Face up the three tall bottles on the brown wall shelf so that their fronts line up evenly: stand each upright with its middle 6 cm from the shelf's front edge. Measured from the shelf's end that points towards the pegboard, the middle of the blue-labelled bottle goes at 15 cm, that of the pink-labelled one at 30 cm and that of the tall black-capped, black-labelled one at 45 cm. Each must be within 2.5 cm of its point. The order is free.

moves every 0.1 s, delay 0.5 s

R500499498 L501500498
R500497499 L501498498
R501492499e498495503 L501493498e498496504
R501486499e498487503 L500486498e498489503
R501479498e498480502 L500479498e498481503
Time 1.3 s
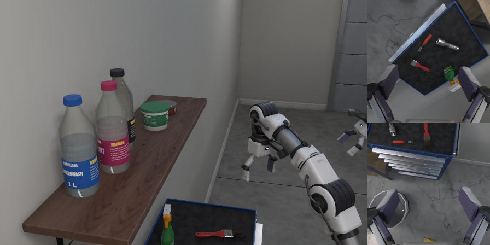C521 R661659589436577505504497600096e734624516 L564652523500600500415500447096e600635463

R501473497e497478503 L501474498e496482506
R500469498e496477503 L501470498e494484510
R500472498e497478503 L501472499e495483508
R500476499e497478503 L500476499e497480505
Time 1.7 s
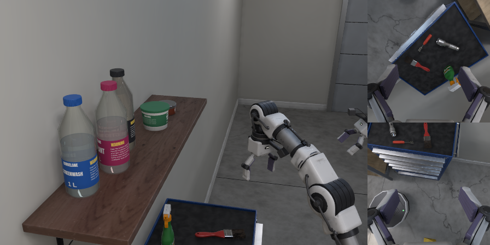C521 R661657589436577505504497600096e733623517 L564650523500600500415500447096e600634464

R500477499e498477503 L501478499e498478503
R501476499e498477503 L501477498e498478502
R501474498e498477503 L501474497e497479504
R501474498e498477503 L501475497e497479504
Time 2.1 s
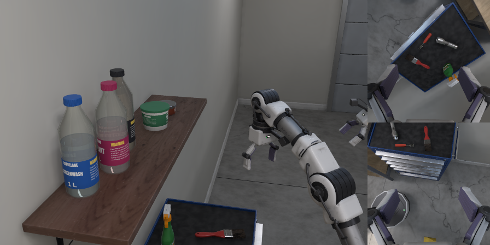C521 R661647589436577505504497600096e733615516 L564640523500600500415500447096e600627465

R500476498e498478503 L501477498e498479503
R500476499e497478503 L500477498e498480504
R500477499e498478503 L500477498e498480503
R501476499e498478503 L501477498e498480503
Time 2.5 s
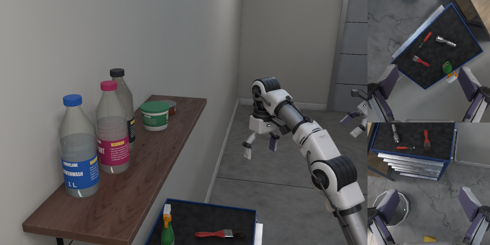C521 R661638589436577505504497600096e733606516 L564631523500600500415500447096e600618465

R501478498e498478503 L501479498e499478502
R501482498e499478503 L501482498e501475499
R501489498e498484503 L501489498e501482499
hold
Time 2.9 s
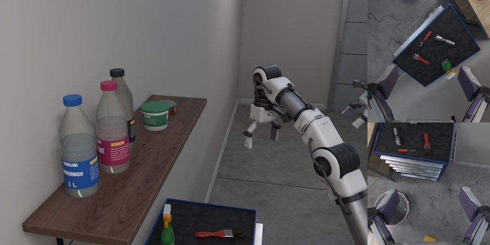C521 R661629589436577505504497600096e733597516 L564621523500600500415500447096e600608465

hold
hold
hold
hold
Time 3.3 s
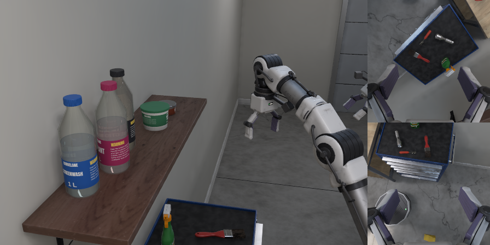C521 R661621589436577505504497600096e733588516 L564614523500600500415500447096e600599464

L498499495499502502500
L494500493498505504500
L489501492496508507500
L484502491495511510500
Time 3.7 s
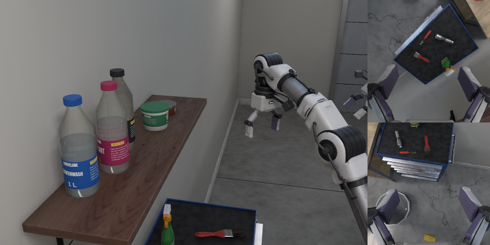C521 R661621589436577505504497600096e734586517 L564614523500600500415500447096e601596463

L480501490493513512500
L478500489491515512500
L477499488490515512500
L476499489489515512500
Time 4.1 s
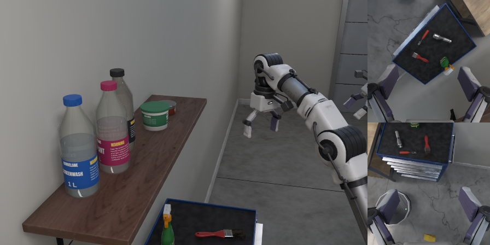C521 R662621589436577505504497600096e734586516 L562614522497600498413496451096e601596463

L476497489489515512500
L476497490488515511500
R500499498 L476496490487514511500
L475496491487514511500
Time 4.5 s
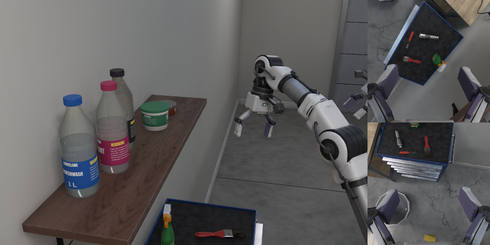C521 R661621589436577505504497600096e734586517 L554614519481598490407479468096e602596463

L475495491487514511500
L474495491487515510500
L475494491486514510500
L475494492486514510500
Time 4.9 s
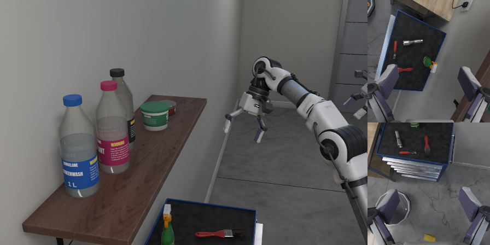C521 R661621589436577505504497600096e734586516 L545614516465592481408463491096e602596463

L475494493486514510500
L475494493486514509500
L474493493486514509500
L474492493486514509500
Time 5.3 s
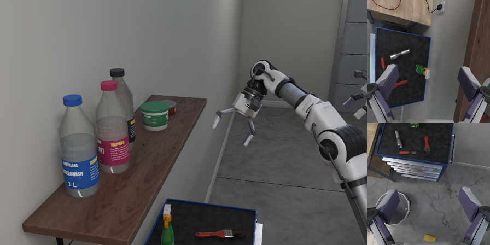C521 R661621589436577505504497600096e734586516 L535612513449582475414452516096e601596464

L475492493486513510500
L475492493486513510500
L475493494485514509500
L475492494485514509500
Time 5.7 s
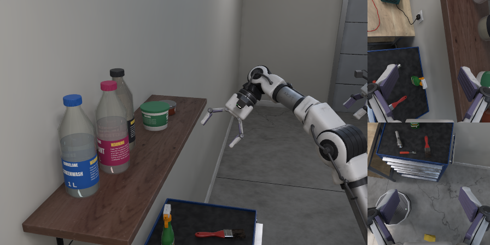C521 R661621589436577505504497600096e734585516 L525610511435570471425447541096e601596462

L475492494485514509500
L474492494486513509500
L475492495486513508500
L475492495485514508500
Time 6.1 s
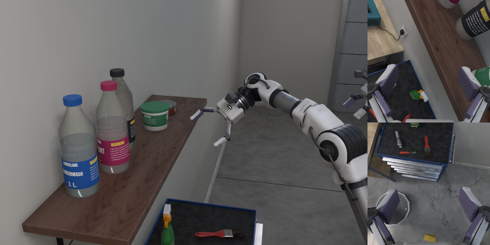C521 R661621589436577505504497600096e734586516 L515607509422556472441449562096e600594460

L475492495485514509500
L476492495486514509500
L476492495486513508500
L476492495485513508500
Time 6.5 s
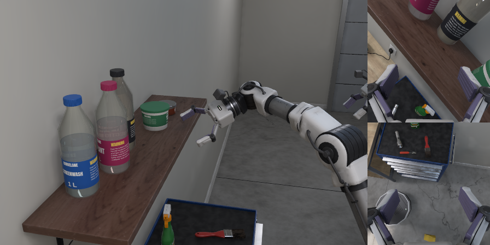C521 R661621589436577505504497600096e734586516 L505604507412541477459458581096e598593455

L476492495485513509500
L477493495486513509500
L480493496488512507500
L484494496490510506500
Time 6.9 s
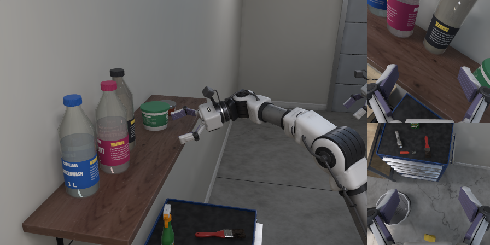C521 R661621589436577505504497600096e734586516 L495602506405528487479472594096e594592450

L489495497492507505500
L493497498495505503500
L498498499497503502500
L501498499
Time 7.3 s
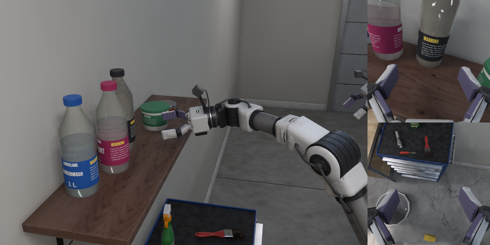C521 R661621589436577505504497600096e734586516 L485599505401516499497490599096e588592443

hold
hold
hold
L501499498
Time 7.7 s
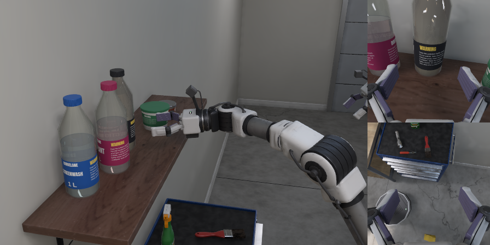C521 R661621589436577505504497600096e734586516 L480598504401511507507499600096e584593439

hold
L502498497
hold
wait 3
L494500499
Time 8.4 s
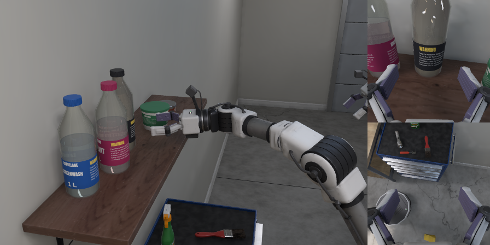C521 R661621589436577505504497600096e734586516 L480598504401510507508500600096e584593438

L484500500
L471501502
L461501504
L457502504
L460502503
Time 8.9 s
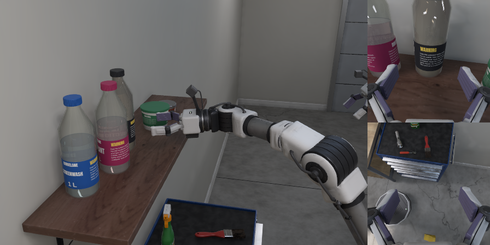C521 R661621589436577505504497600096e734586516 L481597504401510507508500600096e584593438

L467501501
L476499500
L485498499
L491498499
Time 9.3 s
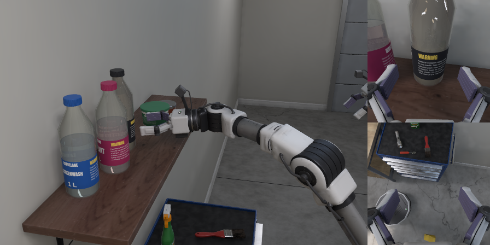C521 R661621589436577505504497600096e734586516 L471598505401511507507500600096e578598442

hold
hold
hold
hold
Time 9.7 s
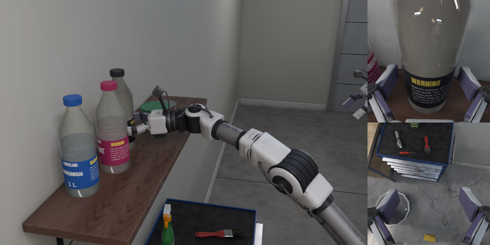C521 R661621589437577505504497600096e734585516 L456599506401511507507500600096e569609450

hold
hold
hold
L503499500
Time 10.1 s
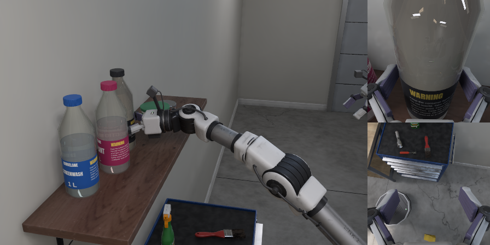C521 R661621589436577505504497600096e734585516 L453599506401511507507500600096e567612453

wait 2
L503500498
hold
L503499498
R502499499 L503499499500500500472
hold
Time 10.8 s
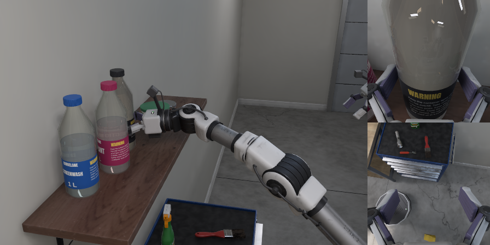C521 R661621589436577505504497600096e734585516 L453599507401510507508500600096e567612453

hold
hold
hold
hold
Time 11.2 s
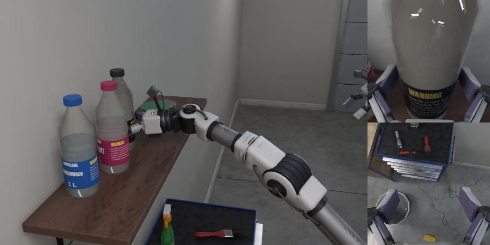C521 R661621589437577505504497600096e734585516 L453599507401510507508500600096e567612453

L502497498
L503493498
L504488499
L509484500
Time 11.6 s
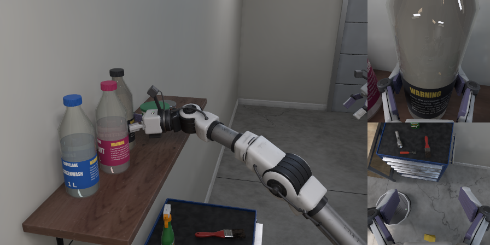C521 R661621589436577505504497600096e734586516 L454599507401510507508500600074e567612453

L512485499
L511488498
hold
L505496498
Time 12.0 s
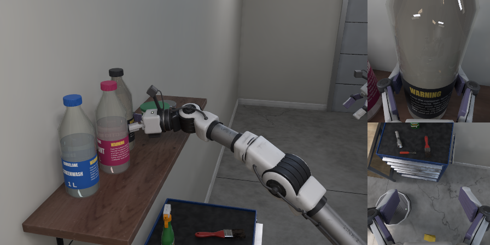C521 R661621589437577505504497600096e734586516 L453598507401511507508500600074e567613454

hold
L504498499
L509498500
L517496502
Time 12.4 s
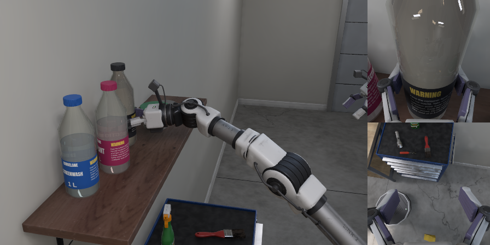C521 R661621589436577505504497600096e734585516 L455594507401511507507500600074e568612454

L529496505501501500500
L538495508
L545496510500502500500
L547497510499502499500
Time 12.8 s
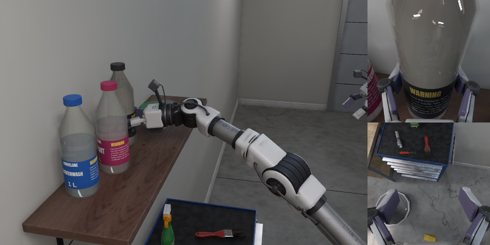C521 R660621589437577505504497600096e734585516 L454595507401511507507500600074e568612455

L544499510500503499500
L538499508500502499500
L530501505
L523503503500501500500
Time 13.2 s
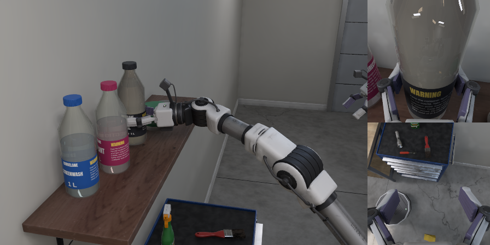C521 R661621589437577505504497600096e734585516 L464594510401510509509499600074e573605451

L515506501
L509507499
L504507499
L502506499
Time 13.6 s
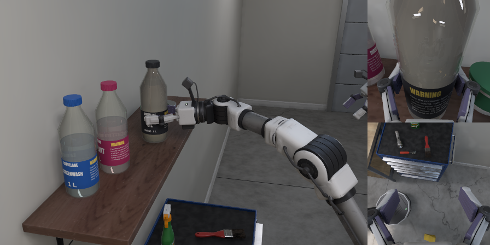C521 R661621589437577505504497600096e734585516 L479594514401510512512500599074e583597447

hold
L503500498
hold
hold
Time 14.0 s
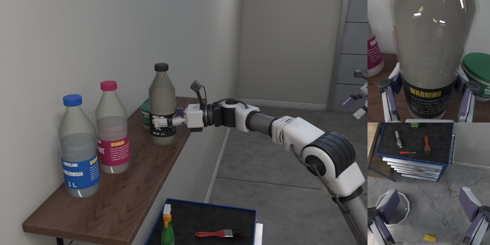C521 R661621589437577505504497600096e734585516 L484597515401510513513500599074e587594445

hold
L502497498500500500500
hold
hold
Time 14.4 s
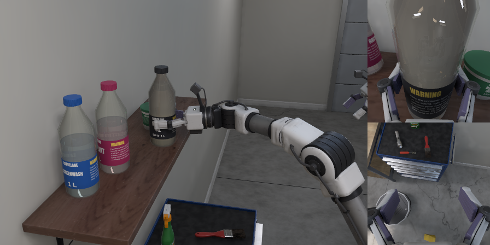C521 R661621589437577505504497600096e734585516 L484599515401510513513500599074e587594445

hold
L503499499500500500522
L503499499
hold
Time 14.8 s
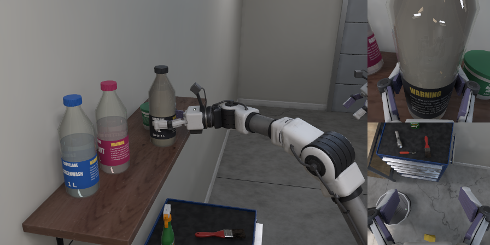C521 R661621589436577505504497600096e734585516 L484599515401510513513500599074e587594445

hold
L504501499
L511502498
L523501496
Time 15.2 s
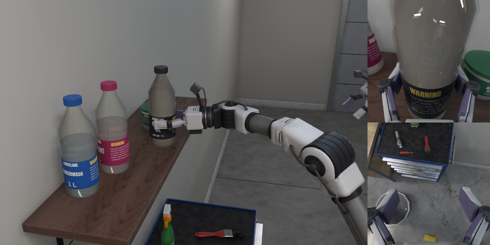C521 R661621589437577505504497600096e734585516 L484598515401510513513500599079e587594445

L535500493
L542498488500497498500
L543498477498492495500
L537498466497487493500
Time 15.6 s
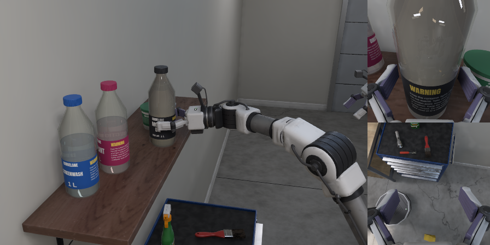C521 R661621589436577505504497600096e734586516 L485599515401510513513500599096e587594445

L525500457496483491500
L509500452496482490500
L491500449497482490500
L475500450499486491500
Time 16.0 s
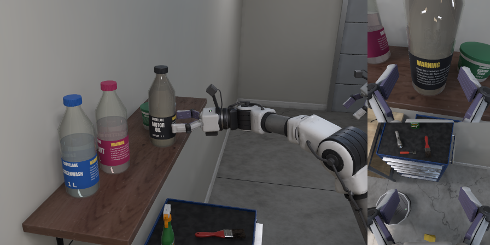C521 R661621589437577505504497600096e734585516 L497599512401511511511500599096e595589441

L460501456502492493500
L453501464504498495500
L454501474505502498500
L461500483504503499500
